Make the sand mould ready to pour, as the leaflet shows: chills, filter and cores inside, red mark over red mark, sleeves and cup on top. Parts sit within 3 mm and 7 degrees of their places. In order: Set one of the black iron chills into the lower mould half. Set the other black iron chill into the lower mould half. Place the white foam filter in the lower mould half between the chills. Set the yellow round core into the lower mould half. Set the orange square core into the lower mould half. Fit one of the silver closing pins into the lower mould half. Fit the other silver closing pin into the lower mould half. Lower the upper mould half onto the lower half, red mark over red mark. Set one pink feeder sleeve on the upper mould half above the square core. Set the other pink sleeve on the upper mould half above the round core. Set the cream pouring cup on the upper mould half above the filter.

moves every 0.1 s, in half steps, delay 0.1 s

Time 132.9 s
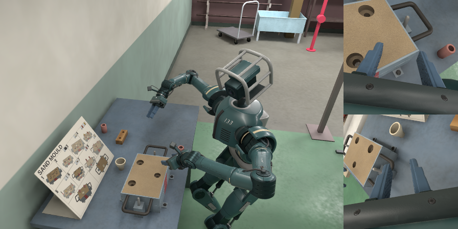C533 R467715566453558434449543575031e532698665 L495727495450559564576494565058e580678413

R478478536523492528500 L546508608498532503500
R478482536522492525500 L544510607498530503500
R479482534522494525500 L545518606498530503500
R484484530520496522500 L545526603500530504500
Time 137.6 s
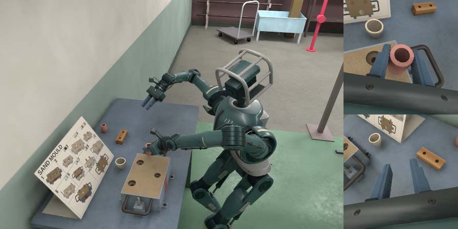C533 R459707580438557446435500576031e536698666 L467721507436559549560499580035e556651443

L456522461500480500500
L478528479500490500500
L489528491500496500500e483512504
L495518497e490510496
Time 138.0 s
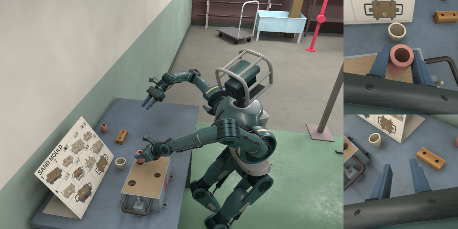C533 R459707580438557446434500576031e536698666 L458726500430559540550499587035e551649450

Le498506496
hold
hold
hold
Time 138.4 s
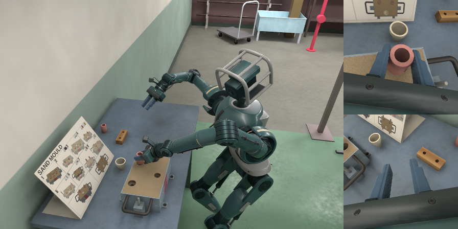C533 R459707580438557446434500576031e536698666 L458727500430559540549499587035e550651449

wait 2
L500504504
L497506508
L496508510
L496506510
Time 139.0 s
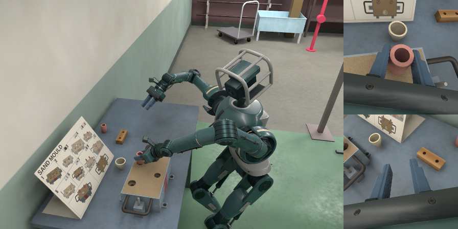C533 R459707580438557446434500576031e536698666 L458728501430559540549499587035e550651450

L496506510
L496506507e492504505
L498510503e494508499
L500510500e495508497
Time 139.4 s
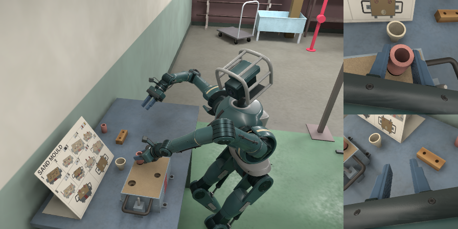C533 R459707580438557446434500576031e536698666 L457729502430559540549499587035e548651452

L502512501e495506497
L502512501e494506499
L500512500e496508500
L500512500e496508500
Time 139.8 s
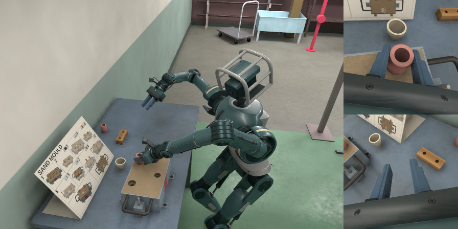C533 R459707580438557446434500576031e536697666 L457732503430559540549500587035e547652452

L500512500e494508499
L500512500e494506499
L500512500e494508499
L500508500e497506498
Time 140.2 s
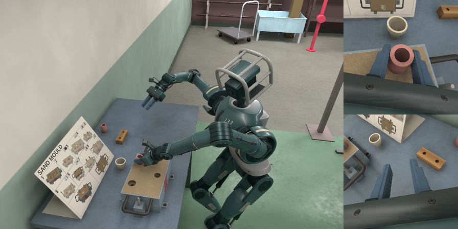C533 R459707580438557446434500576031e536698666 L457734503430559540549500587035e546654451

Le497506498
hold
hold
L500500500500500500500
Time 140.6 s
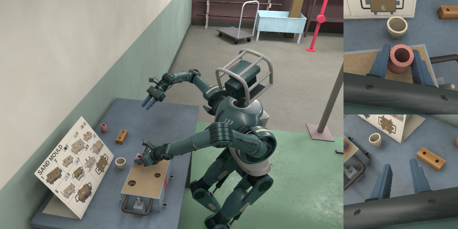C533 R459707580438557446434500576031e536698666 L457734503430559540549500587035e546654451

hold
hold
hold
L498500499500500500516
hold
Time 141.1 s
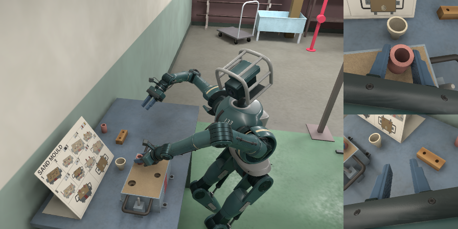C533 R459707580438557446435500576031e536698666 L457734503430559540549500587035e546654451

hold
hold
hold
hold
R471516508499506502500 L506478494501498498500
